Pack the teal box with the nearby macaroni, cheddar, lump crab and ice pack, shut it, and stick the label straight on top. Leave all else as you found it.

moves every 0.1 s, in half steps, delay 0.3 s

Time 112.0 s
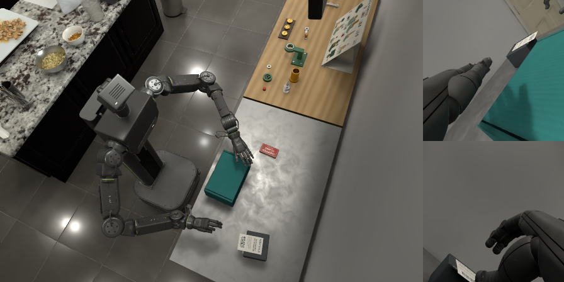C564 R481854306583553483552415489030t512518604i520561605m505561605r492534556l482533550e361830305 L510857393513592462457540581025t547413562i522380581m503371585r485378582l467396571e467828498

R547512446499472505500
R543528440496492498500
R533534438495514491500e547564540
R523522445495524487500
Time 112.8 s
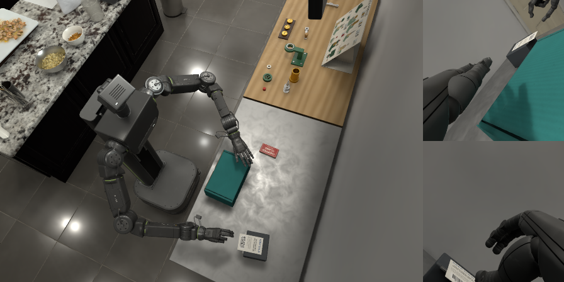C564 R494854294583554485553416491030t512518604i520561605m505561605r492534556l482533550e372841312 L511857393513592462457540581025t547413562i522380581m503371585r485378582l467396571e467828498

hold
hold
hold
hold
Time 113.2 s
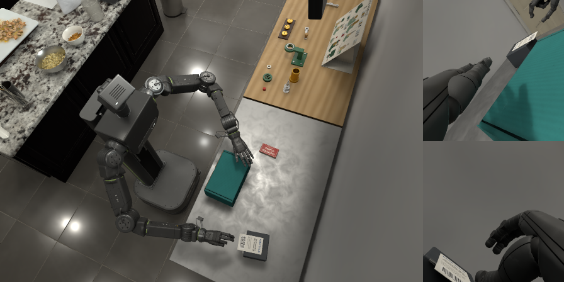C564 R494855292583553482551415489030t512518604i520561605m505561605r492534556l482533550e373842313 L510857393513592462457540581025t547413562i522380581m503371585r485378582l467396571e467828498

R498496504
R496496505
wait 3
R517518497
R534536494
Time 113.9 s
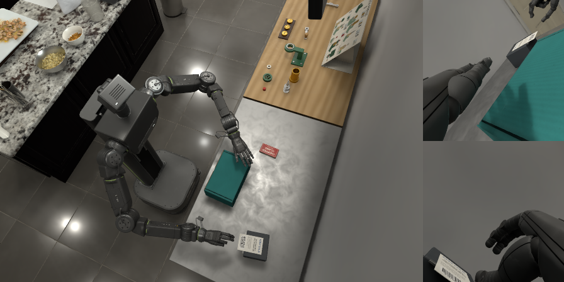C564 R494854292583553482551415489030t512518604i520561605m505561605r492534556l482533550e372843313 L510857393513592462457540581025t547413562i522380581m503371585r485378582l467396571e467828498

R547548493
R549550492501500502500
R541542494
R535534500e568458501
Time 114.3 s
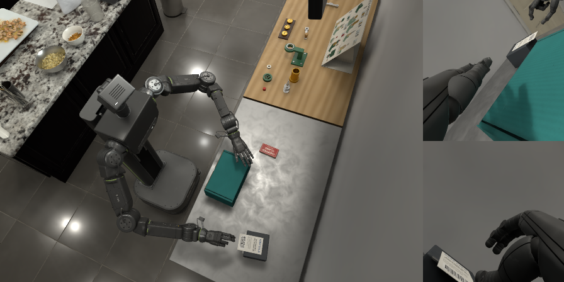C564 R497858291583553482551415489030t512518604i520561605m505561605r492534556l482533550e378841313 L510857393513592462457540581025t547413562i522380581m503371585r485378582l467396571e467828498

R521522497e557450494
Re539456491
R500502493498502501500
hold
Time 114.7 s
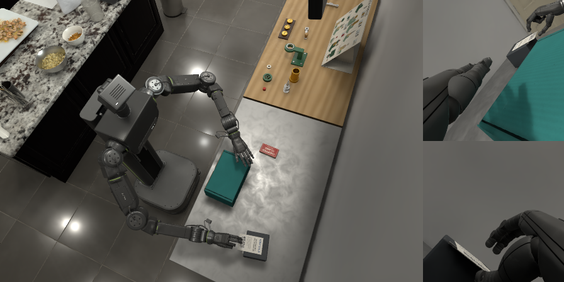C564 R505866291583553483552415489030t512518604i520561605m505561605r492534556l482533550e389836314 L511857393513592462457540581025t547413562i522380581m503371585r485378582l467396571e467828498

hold
hold
R497496502t500504500i500498500m500496500
Rt500506500i500496500m500495500
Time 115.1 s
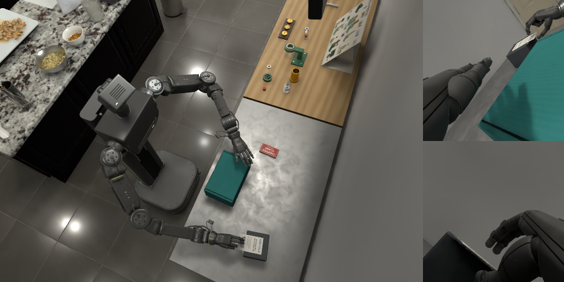C564 R506866289583553482552415489030t512518604i520561605m505561605r492534556l482533550e391833314 L510857393513592462457540581025t547413562i522380581m503371585r485378582l467396571e467828498

R497494502m500495500
R499492503t500505500i500496500m500495500
R501490502t500504500i500496500m500495500
R501490502i500496500m500495500
R501492502t500504500i500496500m500495500
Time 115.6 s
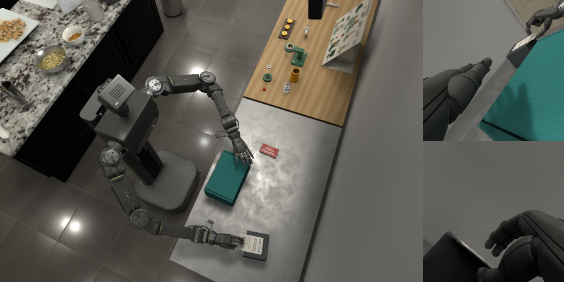C564 R506866289583553482552415489021t512523604i520557605m505556605r492534556l482533550e390833313 L510857393513592462457540581025t547413562i522380581m503371585r485378582l467396571e467828498

R503492501t500504500i500496500m500495500
R503492501t500504500i500496500m500494500
R503492501t500504500i500496500m500494500
R503494501t500504500i500496500m500494500
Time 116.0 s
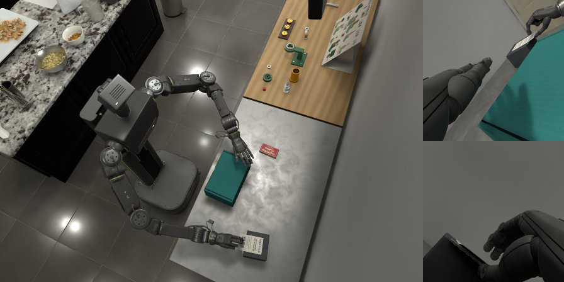C564 R506865289583553482552415489011t513527604i520552605m505550606r492534556l482533550e391833313 L511857393513592462457540581025t547413562i522380581m503371585r485378582l467396571e467828498

Rt500505500i500496500
R501496502t500505500i500496500m500499499
R501494502t500500499i500495500
R505480501t500502499i500497500m500498499
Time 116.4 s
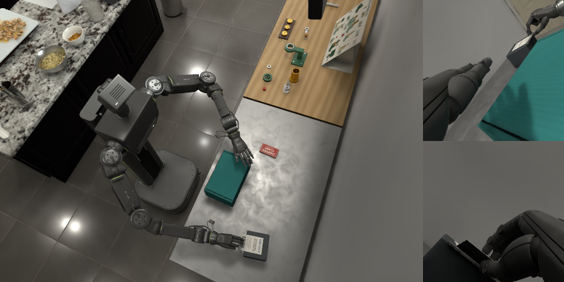C564 R507864289583553482552415489002t513532605i520548605m505543606r492534556l482533550e392832313 L510857393513592462457540581025t547413562i522380581m503371585r485378582l467396571e467828498

R507464500t501509497i499498499m499493498r500500499
R500442500501500502500t502518494i498495497m499490496r500500497l501501498e487476482
R486426504501500506500t503523491i498493496m499489494e467472471
R469412507502500508500t503521491m499488493e450466462
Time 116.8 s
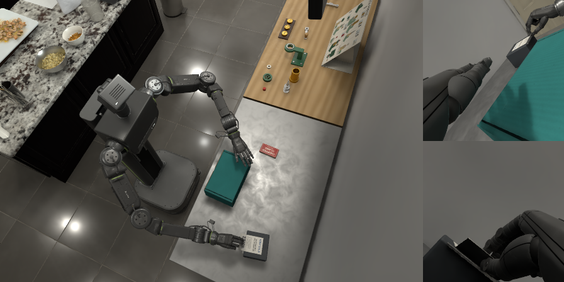C564 R508863289583553482552415489000t512532605i520544605m506543606r492534556l482533550e392831313 L511857393513592462457540581025t547413562i522380581m503371585r485378582l467396571e467828498

R457406514502500511500r500500498l500500498e436454459
R457418514503498510500i498491496r500500498e448448463
R464438514502498508500t502519491m501490494r500500498l500500498
R478464511501498506500r500500498l500501498
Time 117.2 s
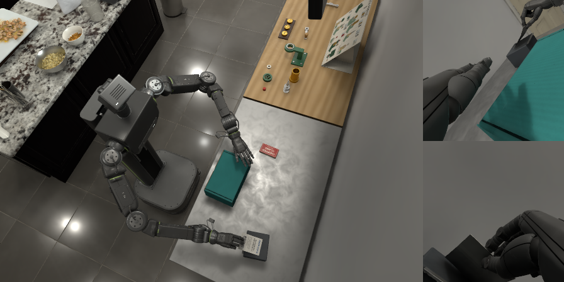C564 R506851289581556482555417488000t513535604i520544605m503542605r492534553l482534548e384826307 L511857393513592462457540581025t547413562i522380581m503371585r485378582l467396571e467828498

R490482506
Rt500519491r500500498l500501498
hold
Rm498491495r500501498l500501498
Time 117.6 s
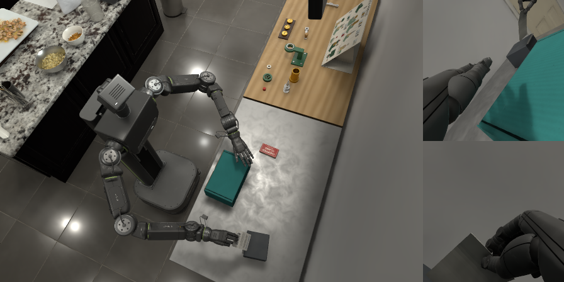C564 R500842291578560483559420487000t514535604i519544605m506542605r492534551l482534545e379819303 L510857393513592462457540581025t547413562i522380581m503371585r485378582l467396571e467828498

hold
L495496512505504501500
L492494530515508505500
Rr500501499 L482488552526514508500
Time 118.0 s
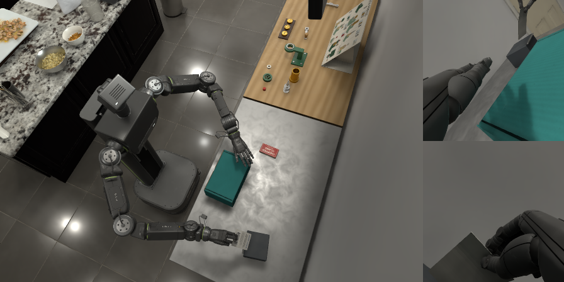C564 R500842291578560483559420488000t514535604i520544605m507541605r492534549l482535543e379819303 L510857393513592462457540581025t547413562i522380581m503371585r485378582l467396571e467828498

L469480569532520507500
L459480573535524505500
L454488560532526502500
R496492514 L461496540524520502500
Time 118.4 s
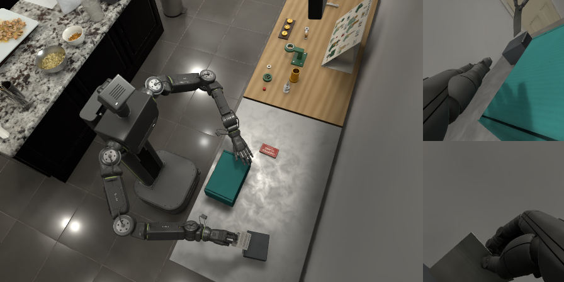C564 R500842291578560483559420488000t514535604i520544605m507542606r492535548l482535543e379819303 L509856397509594468459533585025t547413562i522380581m503371585r485378582l467396571e467825500

R495486535499502498500 L475500520
R492476565497502495500 L488500507505506501500
R489470595496504493500
R487470619496502493500 L497498502
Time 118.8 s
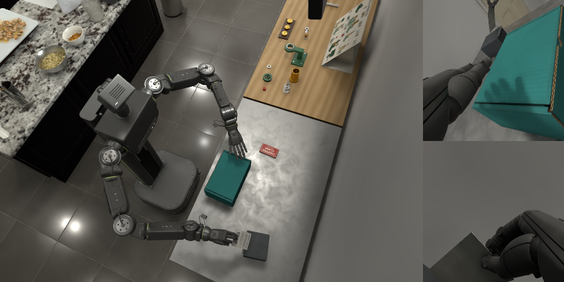C564 R500841292578560483559420488000t514535604i520544605m507542606r492535547l482535543e379818303 L502854408504599485471516594025t547413562i522380581m503371585r485378582l467396571e467819506

R487476635493498492500e513494502
R485484644492494491500e519502505
R484488646490490492500
R480486647490490492500
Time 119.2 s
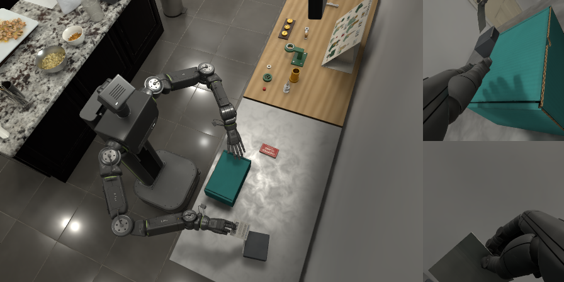C564 R499837304580557481556418488000t514535604i520544605m507542606r492535547l482535543e378816302 L501855409503599486473514595025t547413562i522380581m503371585r485378582l467396571e467819506

R478482648489494493500
R474484648489502493500e555524526
R475492650489510493500e572536539
R476506651490518494500e586558558
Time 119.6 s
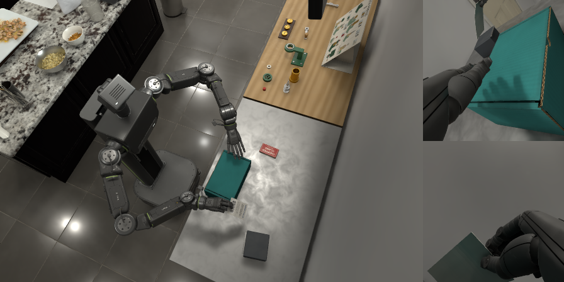C564 R495834331583552481552415495000t514535604i520544605m507542606r492535547l482535543e383818304 L501854409503599486473514595025t547413562i522380581m503371585r485378582l467396571e467819506

R479516649491524493500e588594585
R481530637491524493500e573618603
R484544614493522492500e544628609
R483556582492516491500e509618597
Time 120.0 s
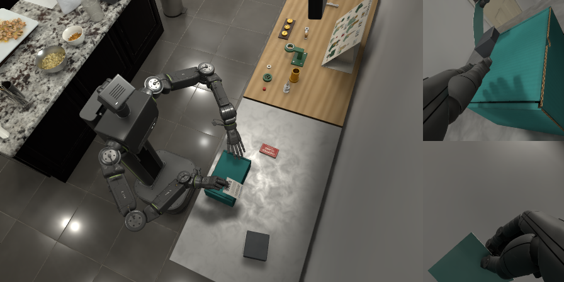C564 R491833355584547473548413498000t514535604i520544605m507541606r492535547l482535543e395826313 L501854409503599486473514595025t547413562i522380581m503371585r485378582l467396571e467819506

R480564549494510490500e480598572
R476566526493504488500e461578548
R471564515495500487500e456562535
R474558511496500489500e456552531
